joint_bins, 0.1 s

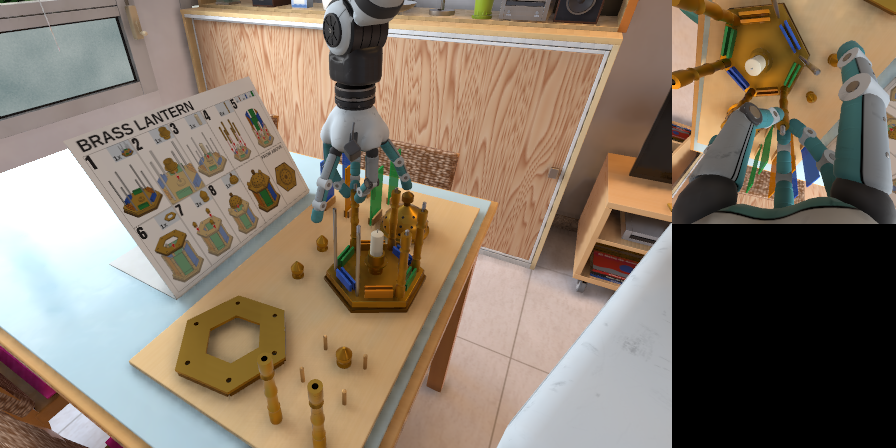R joints 6 31 109 0 41 2, 559 -53 158, -1 0 -100, 99 -15 -1, 10, tips 0 -14 147, 90 -30 145, 7 10 146, -8 10 147, -90 -29 145. Torso joints 693. Camera 146 329 488, 63 -52 -58, -64 -77 -1

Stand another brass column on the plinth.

128 128 128 128 128 128 17 128 126 129 128 128 128 129 130 129 127 130 129 128 128 128 128
